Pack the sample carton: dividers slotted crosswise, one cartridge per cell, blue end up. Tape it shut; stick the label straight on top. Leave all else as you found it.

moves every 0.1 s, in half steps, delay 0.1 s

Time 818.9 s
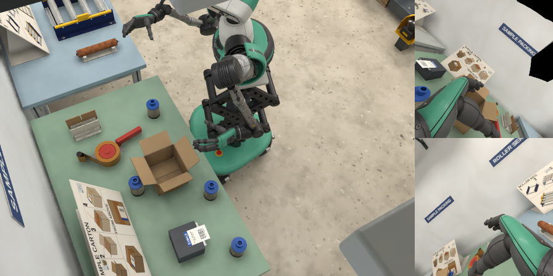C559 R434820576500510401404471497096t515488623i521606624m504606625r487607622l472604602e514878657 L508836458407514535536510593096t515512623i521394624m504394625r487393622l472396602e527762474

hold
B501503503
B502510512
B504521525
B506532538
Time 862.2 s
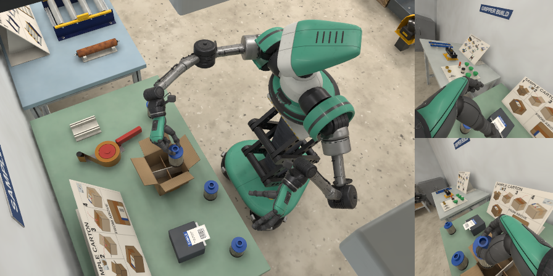C559 R483824433562571467454500411011t515529624i515565625m506545563r490543556l478542551e509808539 L551814370417556495494499600096t515512623i521394624m504394625r487393622l472396602e645852399

hold
hold
hold
hold
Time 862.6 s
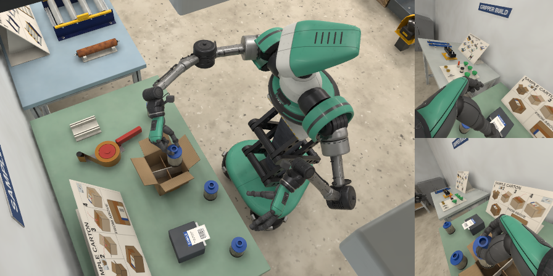C559 R482825433563571467454500411011t515529624i515565625m506545563r490543556l478542551e509808539 L550815369418556496494499600096t515512623i521394624m504394625r487393622l472396602e645852399

hold
hold
hold
hold
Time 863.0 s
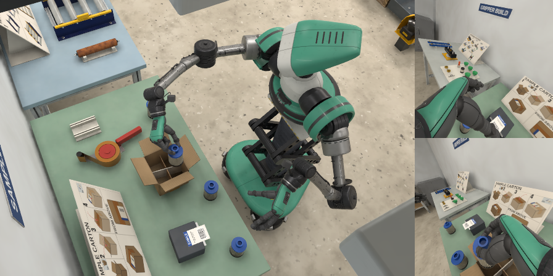C559 R482825433563571468454500411011t515529624i515565625m506545563r490543556l478542551e509808539 L550815369417556496494499600096t515512623i521394624m504394625r487393622l472396602e646852399

R499514502
R495534503
R495548503
R497546503t501513497
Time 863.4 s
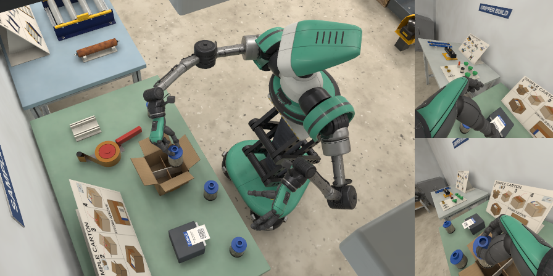C559 R482828433563571468454500411011t515529624i515565625m506545563r490543556l478542551e509810539 L551815369417556496494499600096t515512623i521394624m504394625r487393622l472396602e646852399

R500530502
hold
R502500500
hold
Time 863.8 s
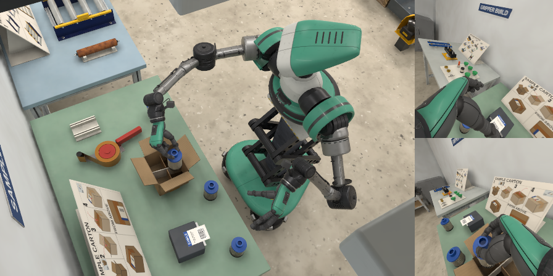C559 R481834433563571467454500411012t515529624i515565625m506545563r490543556l478542551e509813540 L550815369417556496494499600096t515512623i521394624m504394625r487393622l472396602e646852399

hold
hold
E502500
E517502
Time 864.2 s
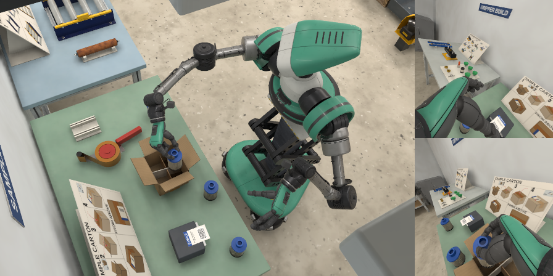C559 R481834433563571467454500411012t515529624i515565625m506545563r490543556l478542551e509813540 L550815369417556496494499600096t515512623i521394624m504394625r487393622l472396602e646852399

E545505
E581509
E613512
E633515
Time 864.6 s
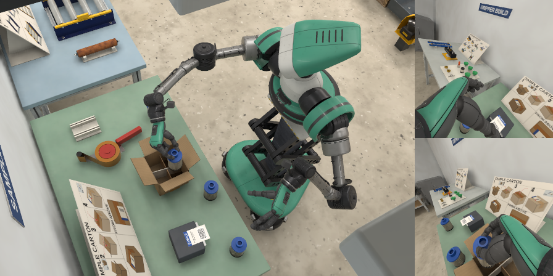C559 R481834433563571467454500411012t515529624i515565625m506545563r490543556l478542551e509813540 L550815369417556496494499600096t515512623i521394624m504394625r487393622l472396602e646852399

E639515
E628514
E602511
E565507
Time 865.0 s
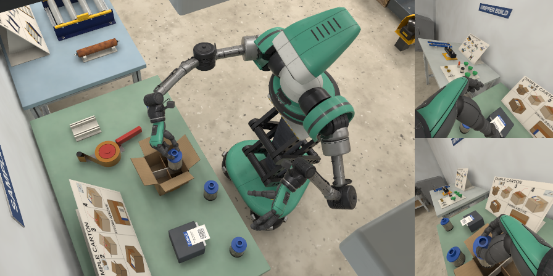C559 R481834433563571467454500411012t515529624i515565625m506545563r490543556l478542551e509813540 L550815369417556496494499600096t515512623i521394624m504394625r487393622l472396602e646852399

hold
hold
hold
hold
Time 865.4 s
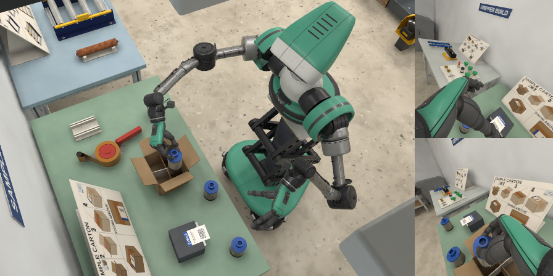C559 R481834433563571467454500411012t515529624i515565625m506545563r490543556l478542551e509813540 L550815369417556496494499600096t515512623i521394624m504394625r487393622l472396602e646852399

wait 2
R502522501499500502500
R504544501
R511554499
R518548497
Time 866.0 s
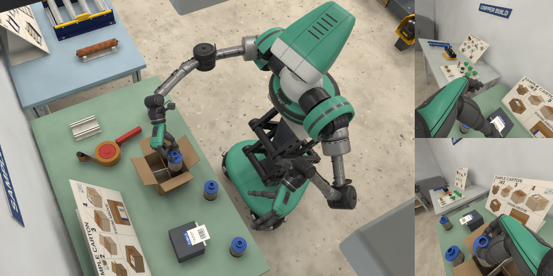C559 R482840433562571467454499411012t515529624i515565625m506545563r490543556l478542551e509817541 L550815369417556496494499600096t515512623i521394624m504394625r487393622l472396602e646852399

R518546497e500518510
R512544497e501516508
R506544499e502518504
R502548501e503524500
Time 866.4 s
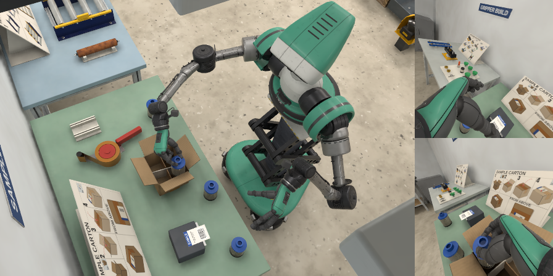C559 R485849433562571467454499411012t515529624i515565625m506545563r490543556l478542551e509821542 L550815369417556496494499600096t515512623i521394624m504394625r487393622l472396602e646852398

R499550502e504524498
R498552503e507524495
R496550505e507524495
R495544506e505522497
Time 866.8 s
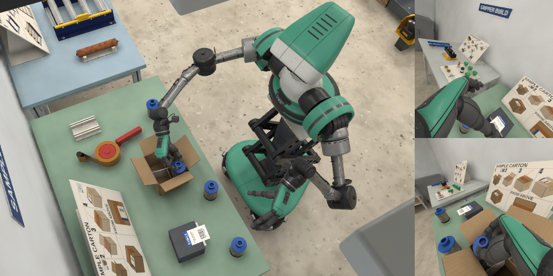C559 R484859433562571467454499411012t515529624i515565625m506545563r490543556l478542551e510825542 L550815369417556496494499600096t515512623i521394624m504394625r487393622l472396602e646852398

R495540506e504520498
R496532505e503514500
R498518503e503508500
Re502502501
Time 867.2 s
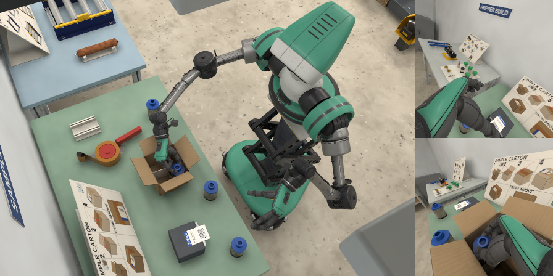C559 R483867434562571467454499411012t515529624i515565625m506545563r490543556l478542551e511829541 L550815369417556496494499600096t515512623i521394624m504394625r487393622l472396602e646852399

R502500501
hold
hold
Lm500501500
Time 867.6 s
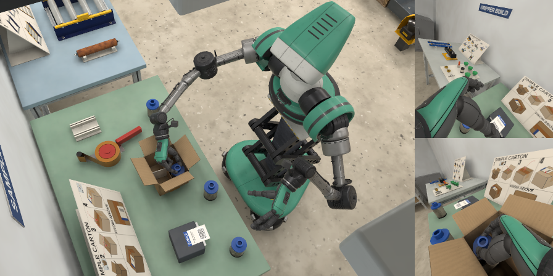C559 R483868434562571467454499411011t515529624i515565625m506545563r490543556l478542551e511829541 L550815369417556496494499600096t515512623i521394624m504394625r487393622l472396602e646852399

Li498500500m500515500r500508501l500501501
Li496500500m500547485r500538496l502520507
Li495500500m501554465r502563471l505552498
Lm502540454r502552450l507562471
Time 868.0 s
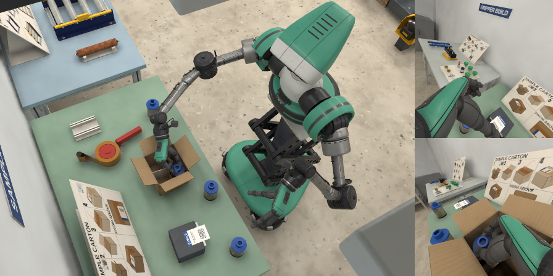C559 R483868434562571467454499411011t515529624i515565625m506545563r490543556l478542551e511829541 L550815369417556496494499600080t515512623i517394624m504440609r487436615l474422609e646852399

Li498500500m502516466r502524452l505539452
Lr501504474l501512463
Lm501501494l500499484
Lm500501498
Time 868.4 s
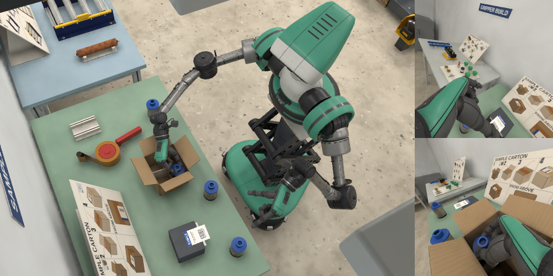C559 R483868434562571467454499411011t515529624i515565625m506545563r490543556l478542551e511829541 L550815369417556496494499600072t515512623i515395624m506456576r490460568l478461563e646852399

Rt500507498i501493498 L493514512498508499500t500495501i500505501r500500499l501500498
Rt500501500i500499500 L477542535497524495500t500489502i500511502
R500490500t500499500i500501500 L466564552496536492500t500488501i500512501
R500470500t500498500i500501500 L460572560496540492500t500488500i500513500
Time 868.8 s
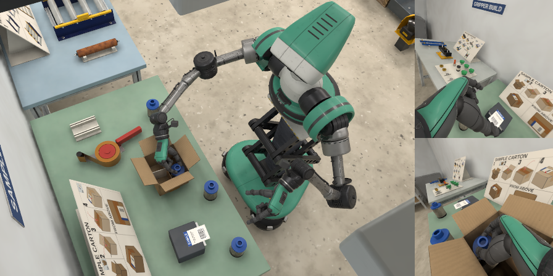C559 R483868434562571467454499411013t515527624i515566625m506545563r490543556l478542551e511829541 L548820374419558503504500600060t515504625i515403625m506457574r490460566l479461560e646854400

R500440500t500498500i500502500 L460572560496540492500t500490500i500511500
R499414502t500498500i500503500 L460570560496540492500t500489500i500512500
R497408513498506499500t500496500m500499504r500500503l500500502e488456528 L461570559496540492500t500497500i500501500e516510515
R494420531497514500500i500502500m500500506r500498506l501498505 L460570560496542492500t500491500i500509500m500500499r500499499l500499499
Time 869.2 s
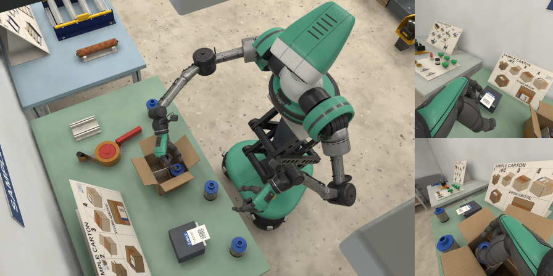C559 R483853435562571466453499412017t515524624i515570625m506544564r490543557l478542551e509823544 L539837389427564526535502594038t515490625i515418626m506457574r490460566l479461560e650860406

R489440553497524500500m500500506r500499504l500498503 L459572562496542492500t499500500i500502500m500499500r500499500l500500499
R485456570496530499500i500501500m500500503r500498505l501498505 L459570562496540492500t500497500i500505500m500500501
R485468580497536498500m500500502r500499504l500499504 L457570560496540492500t500497500m500500501
R485472583497538498500m500500502r500498503l501499504 L457570560496540492500
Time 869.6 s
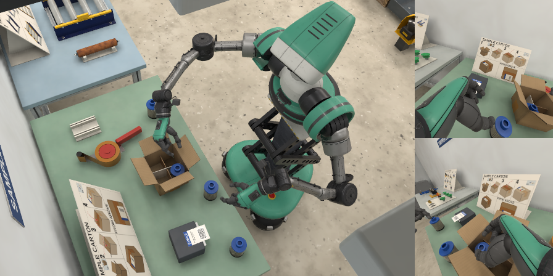C559 R480843447553570453436497423020t515522624i515571625m506544570r490541563l479539558e508817564 L531852402441568543560501580033t515487625i515422626m506456575r490459566l479461559e649861407

R487472584497538498500m500500502r500500502e521468609 L467556548498532493500t500500499i500502500
R487474584494538498500m500500502r500500502e527468601 L483530525498518496500t501488498i501513498m500500498r500500498l500499499
R487474584494538498500m500500502e533470593 Lt500499500i500499500m500500499r500501500l500500501
R487476584496538499500m500500502 Ll500500501
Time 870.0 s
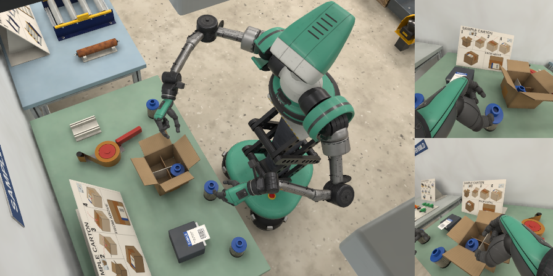C559 R477838461541568439419495441020t515522624i515571625m506544572r490540566l479539559e511812581 L527860408451571551572500570022t516480624i516430625m506456574r490459565l478461559e647861406

R487474584497538498500 Lm500500501r500500501
R486476581497538498500m500500502
R486474581497538498500
R487474581497538498500
